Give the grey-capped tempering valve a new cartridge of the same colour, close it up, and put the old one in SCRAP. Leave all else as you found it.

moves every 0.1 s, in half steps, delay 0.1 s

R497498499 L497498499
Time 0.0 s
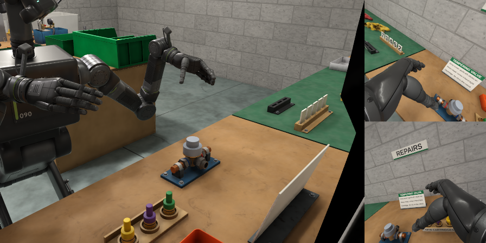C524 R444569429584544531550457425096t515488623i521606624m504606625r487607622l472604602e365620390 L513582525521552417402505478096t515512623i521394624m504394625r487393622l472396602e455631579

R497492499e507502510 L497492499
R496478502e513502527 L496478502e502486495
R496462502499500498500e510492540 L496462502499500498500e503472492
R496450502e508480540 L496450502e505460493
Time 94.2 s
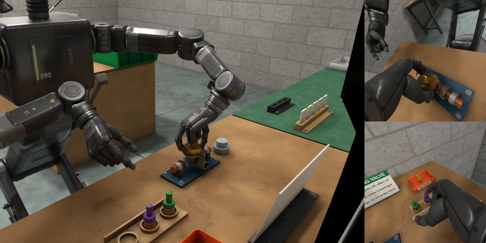C524 R469603421576565506507500400044t515506624i515588626m506544574r490541566l479539560e371588395 L508621469500600499598500518046t515484624i524423625m506423625r490458556l478458551e505554539

L498498501501622497500e472494405
L498498501501596497500
L498498501501548497500
L499498503
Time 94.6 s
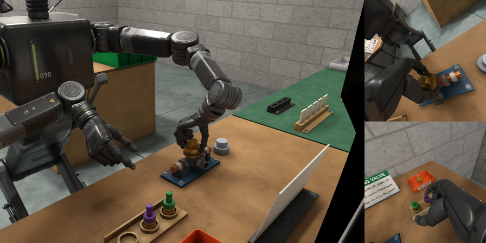C524 R469603420576564506507500400044t515506624i515588626m506544574r490541566l479539560e371587395 L508621469499600499578500437046t516484624i524423625m506423625r490458556l478458551e500554520

hold
hold
L498498501502500499500
Lt501479496i498511498m500511497r500499500
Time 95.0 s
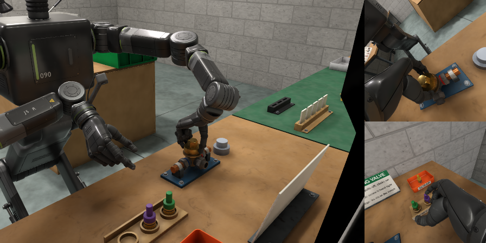C524 R469603421576565506507500400044t515506624i515588626m506544574r490541566l479539560e371587395 L508621469500600499577500436046t516484624i524423625m506423625r490458556l478458551e500554519

Lt500493499i499504499m500504499
L499498503499498498500t500501500i500499500m500499500r500501500
L501498502499494498500t500501500r500501500
L500498500500492500500t500501500i500498500m500498500
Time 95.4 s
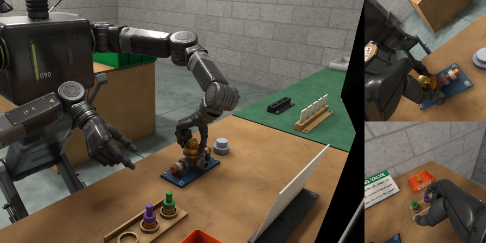C524 R469603421576565506507500400044t515506624i515588626m506544574r490541566l479539560e371587395 L508621470500600500577500436049t516486624i524423625m506422625r490457556l478458551e500554519

L498498501500482500500t501502500i500498500m500498500
L498498501500468500500t500506500i500494500m500495500r500500501l500501501
L499498503498444501500t500506500i500493500m500493500r500502503e513500536
L498498501497422499500t499504500i500495500m500495500r500501506l500501504
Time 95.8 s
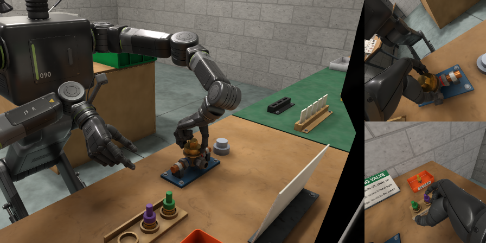C524 R469603420576565506507500400044t515506624i515588626m506544574r490541566l479539560e371587395 L508621469500600500585500448055t516489624i524419625m506419625r490458556l478459551e500554521

L499498503499400498500t500501500m500498500r500501504l501502505e522500583
L499498503498386501500r500500503l501501506
L499496503498380501500t500499500r500500502l501500503e516492612
L498496501498382501500r500500502l500500503
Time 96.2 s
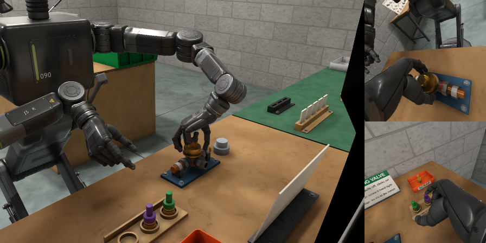C524 R469603421576565506507500400044t515506624i515588626m506544574r490541566l479539560e371588395 L509621470501600500597499525063t515492624i524415625m506414625r490460562l478461557e505554543

L498496501498384501500r500500502e500478602
L496498502498390501500r500500502
L496496500497410499500r500500502l501500501
L496498500497428499500r500500502e493462537
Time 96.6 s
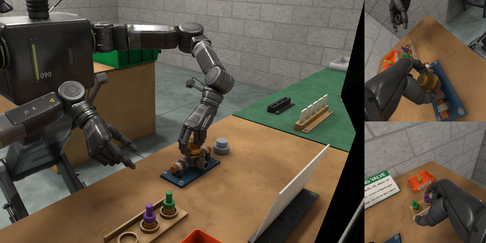C524 R469603421576564506507500400044t515506624i515588626m506544574r490541566l479539560e371587395 L509621470500600501555499584063t515492624i524415625m506414625r490460564l478461559e505550559

L497498499498440501500
L497498499500444500500
L496498500500446500500
L496496500500448500500e497478499
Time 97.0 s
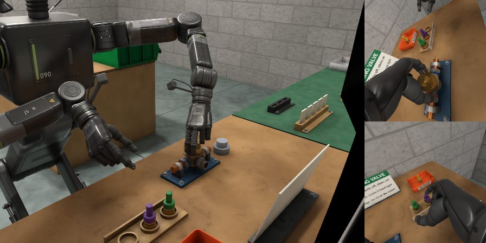C524 R469603421576565506507500400044t515506624i515588626m506544574r490541566l479539560e371587395 L509622470500600500510500600063t515492624i524415625m506414625r490460566l479461560e504542564

L496496500500450500500e501508511
Re502498499 L498498501500450500500e502532514
L500496500500450500500e502542514
L500498500500440500500e504554503
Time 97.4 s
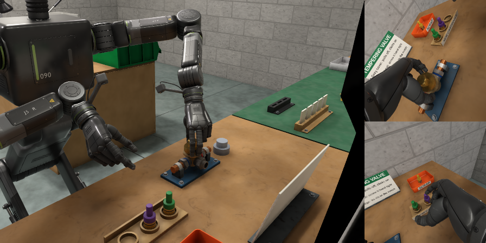C524 R469603421576565506507500400044t515506624i515588626m506544574r490541566l479539560e371587395 L508621470500600500473500596063t515492624i524415625m506414625r490460566l479461560e504541565

L500498500499420498500
L499496498499402498500
L498496496499390498500
L497498499500382500500e507514399
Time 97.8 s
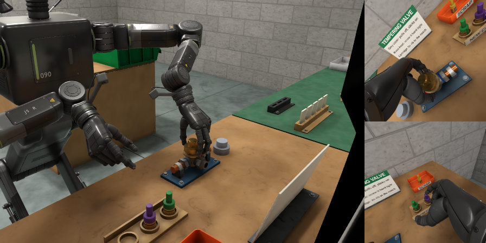C524 R469603421576565506507500400044t515506624i515588626m506544574r490541566l479539560e371587395 L509621470500600500420500560063t515492624i524415625m506414625r490460566l479461560e505552557

L497498499500378500500
L497496499500378500500
L496498500502380499500e487512393
L496500502503382501500e480472394
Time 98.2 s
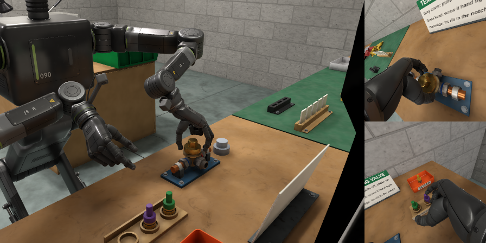C524 R469603420576565506507500400044t515506624i515588626m506544574r490541566l479539560e371587395 L509621470500600498403499475063t515492624i524415625m506414625r490460566l479461560e504555535

L496498502503380501500e474442399
L497494499500388500500e472438418
L497494499500432500500
L500494500
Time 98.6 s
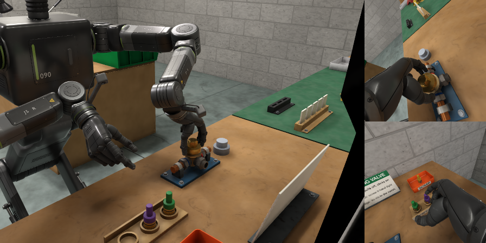C524 R469603420576565506507500400044t515506624i515588626m506544574r490541566l479539560e371587395 L508621469501600499452500412063t515492624i524415625m506414625r490460566l479461560e500546519

hold
hold
hold
Lt500499500i500502500m500501500
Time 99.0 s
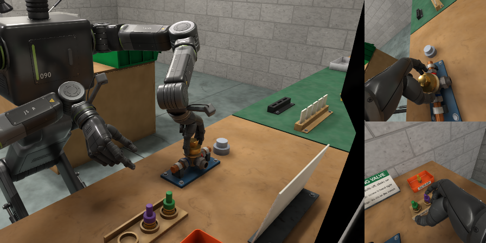C524 R469603421576565506507500400044t515506624i515588626m506544574r490541566l479539560e371587395 L508621470500600500455500411062t515492624i524415625m506414625r490460566l479461560e500546519

Lt500494500i500506500m500505500
hold
Li500506500m500505500
L498498501500502500500t500496500i500505500m500505500
Lt500501500i500505500m500505500
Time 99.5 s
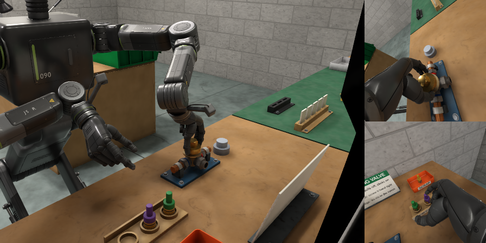C524 R469603420576565506507500400044t515506624i515588626m506544574r490541566l479539560e371587395 L508621469500600500455500411052t515487624i524421625m506420625r490460566l479461560e500546519

L498498501500502500500i499500500m500505500
L498498501500506500500t500494500i499503500m500502499
L498498501500510500500t501482498i499508499m500508498r500500498l500500498e499492498
L498498501500518500500t502471494i499514498m499513496r500500497e501488506
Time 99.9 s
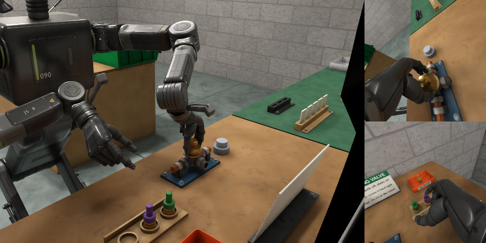C524 R469603421576565506507500400044t515506624i515588626m506544574r490541566l479539560e371587395 L508621470500600500453500412050t515487624i524422625m506423626r490460566l479461560e500546519

L498498501500530500500t502470493i499515497m499514496l501500497
L499498503499554498500t501470493i498517497m500516496r500500497
L501498502499576498500r500500497l501499497
L501498502500596500500e512472548
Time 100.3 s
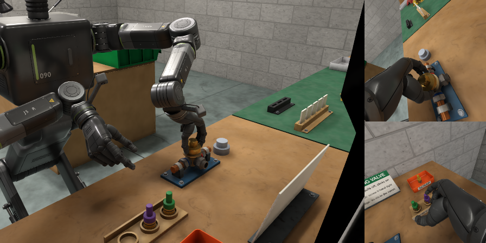C524 R469603420576564506507500400044t515506624i515588626m506544574r490541566l479539560e371587395 L508621469500600500433500426046t516484624i524423625m505423625r490460563l479461557e500543522

L498498501500608500500t502469492r500500497l500500498
L498498501502614499500r500499497l500500498e511476583
L498498501500614500500
Re496498502 L499500503500614500500m500515495r500499498l500499498e511508610
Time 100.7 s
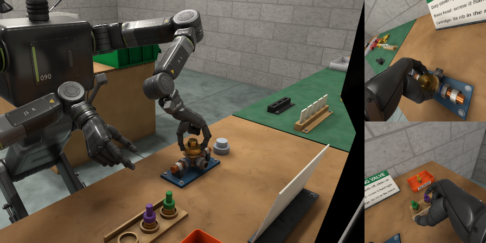C524 R469603420576564506507500400044t515506624i515588626m506544574r490541566l479539560e372588394 L508621469500600500400500494046t515485624i524424625m506424625r490460559l479460554e503538536

L499500503500614500500
L499500503500606500500
L498500501500598500500t501470492r500499499l500499499e493490563
L498500501500582500500
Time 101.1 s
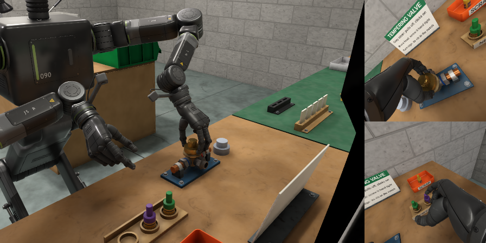C524 R469603421576565506507500400044t515506624i515588626m506544574r490541566l479539560e371588395 L508621469500600500434500575046t516484624i524423625m506423625r490459557l479459552e504538560

L499500503498558501500e493474514
L499500503498544501500r499499499
L498500501501538502500
L499500503503538501500
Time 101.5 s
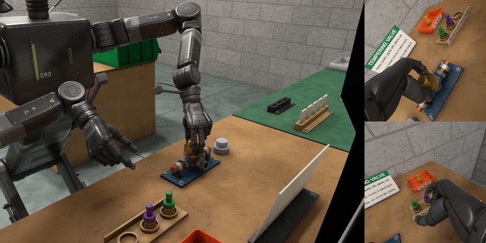C524 R469603421576565506507500400044t515506624i515588626m506544574r490541566l479539560e371587395 L508621469500600499469501595046t516484624i524423625m506423625r490458556l478458551e503534561

L501500502502538499500e501504497
L500500500500540500500e508546521
L498500501500546500500e512574530
Re500500500 L499500503500550500500e509578523
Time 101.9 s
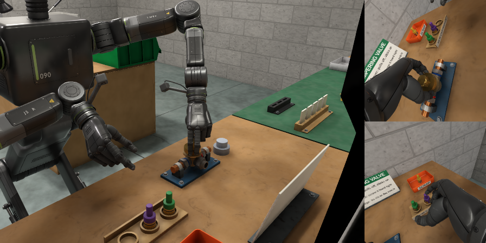C524 R469603421576564506507500400044t515506624i515588626m506544574r490541566l479539560e371588395 L508621469500600500501500600046t515484624i524423625m506423625r490458556l478458551e504538563

L499498503500552500500e506574508
L498498501500554500500e505568496
L498500501502572499500e505572473
L499500503502594499500
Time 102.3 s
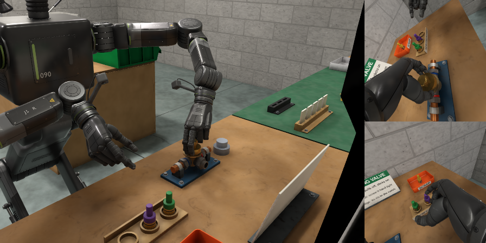C524 R469603421576564506507500400044t515506624i515588626m506544574r490541566l479539560e371587395 L508621469500600500534500594046t515484624i524423625m506423625r490458556l478458551e504550564

L499500503500608500500
L498500501500612500500
L498498501500600500500e497506402
L498498501501580497500
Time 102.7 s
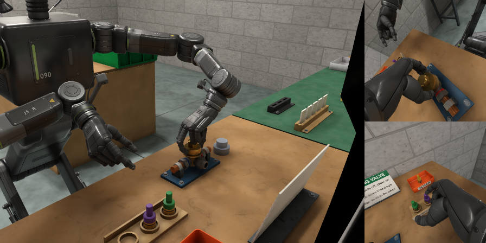C524 R469603420576565506507500400044t515506624i515588626m506544574r490541566l479539560e371588395 L508621469499600499593501538046t516484624i524423625m506423625r490458556l478458551e505559543

L498498501501560497500
L499498503502546499500e492492451
L499498503502538499500t497470492m500515496
L499498503501532497500
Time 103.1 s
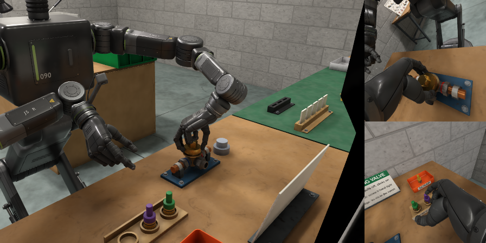C524 R469603421576564506507500400044t515506624i515588626m506544574r490541566l479539560e371588395 L508621469500600499600500497046t519484624i523423625m505424625r490458556l478458551e504558532

L500498504501520497500
L500498504t493470492m502513496
L500498504500504500500t491470492
hold
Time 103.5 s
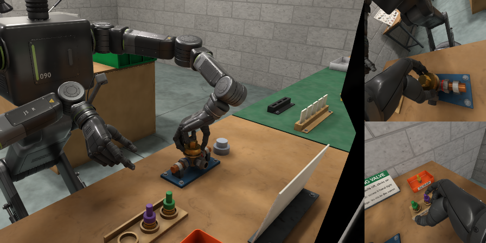C524 R469603420576564506507500400044t515506624i515588626m506544574r490541566l479539560e371588395 L508621469500600500599500486045t521484624i523423625m504425625r490458556l478458551e503558530

Lt490470492
Lt492474494i500515497m502512497
L500498504502500499500t495489498i500506499m501505499
Lt500501500i500499500m500499500
L500498504499498498500t500501500m500499500
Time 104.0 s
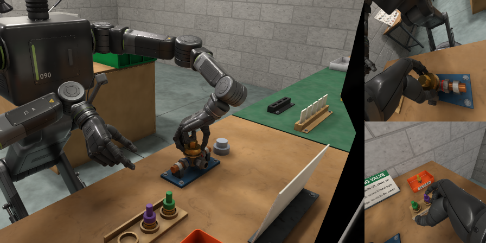C524 R469603420576564506507500400044t515506624i515588626m506544574r490541566l479539560e371588395 L508621469500600500599500487046t521484624i523422625m504424625r490458556l478458551e503558530

L500496504499492498500t500502500i500498500m500498500
L499486503500478500500t500502500i500498500m500499500
L499474503500462500500t500504500i500496500m500496500r500500501e508484536
L501454502499444498500t497509500i500491500m501490500r500502503l500502504e510472557
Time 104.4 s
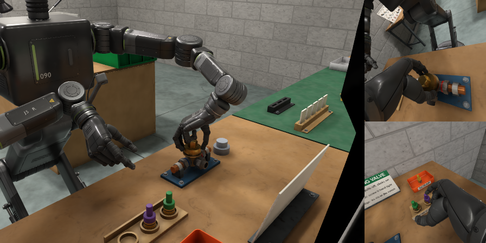C524 R469603421576565506507500400044t515506624i515588626m506544574r490541566l479539560e371588395 L508621470500600500600500495051t521487624i523420625m504421626r490458556l478458551e504558533

L503438505500430500500t495513500i500486500m502485500r500502506l500501504e508468578
L510434517498420501500t495510500i501490500m502489500r500501504l501503504e505470595
L517444532500414500500r500500503l501502503e499474609
L526460541500408500500t498501500r500500502l501501503e491480615
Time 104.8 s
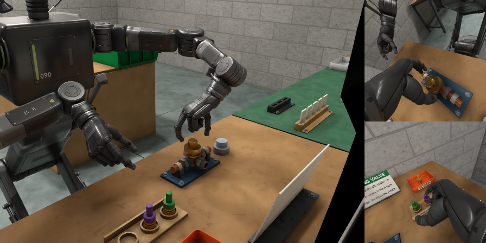C524 R469603421576565506507500400044t515506624i515588626m506544574r490541566l479539560e371588395 L510610471500600500591500542076t517498624i523407626m506408626r490460561l478460555e506552549

L530484548498404501500r500500502e482486615
L531496552498402501500r500500502e474490612
L532498553498400501500r500500502l500500502e469488601
L530502550499404503500r500500502
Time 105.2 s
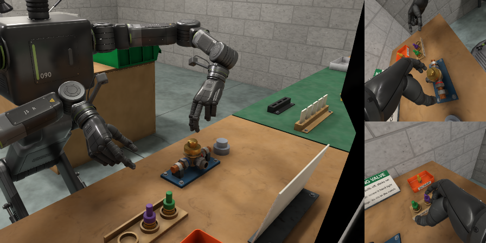C524 R469603421576564506507500400044t515506624i515588626m506544574r490541566l479539560e371588395 L517605481501600500542500591078t515500624i524407626m506407626r490460563l479461558e502548573

L530498548498406501500r500500502
L528504549495408504500
L530508550489408510500
L530518554481408516500
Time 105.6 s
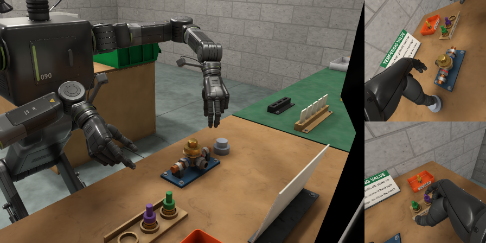C524 R469603421576564506507500400044t515506624i515588626m506544574r490541566l479539560e371588394 L523606492499600498474502596078t515500624i524407626m506407626r490460566l478461560e495547590

L530530559472408520500
L527536556464416522500e459516553
L522540551458428522500
L517542545455438522500
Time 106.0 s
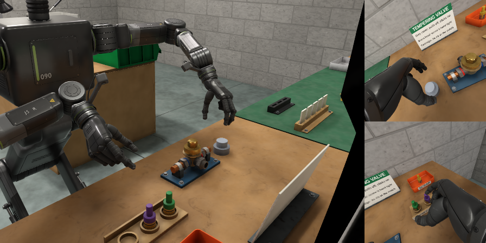C524 R469603421576565506507500400044t515506624i515588626m506544574r490541566l479539560e371588395 L530612503493597476420509559078t515500624i524407626m506407626r490460566l478461560e487552602

L513542540460446519500
L510536535463454515500
L510532531465458515500
L508532527467462514500
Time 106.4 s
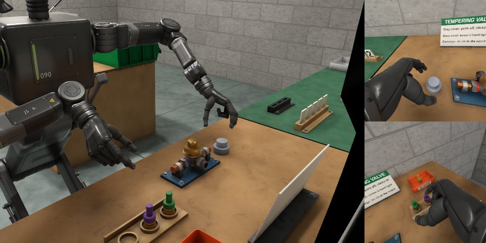C524 R469603421576565506507500400044t515506624i515588626m506544574r490541566l479539560e371588395 L533621512497582443402507516078t515500624i524407626m506407626r490460566l478461560e480554609

L507526523470466512500
L503516516480476509500
hold
hold
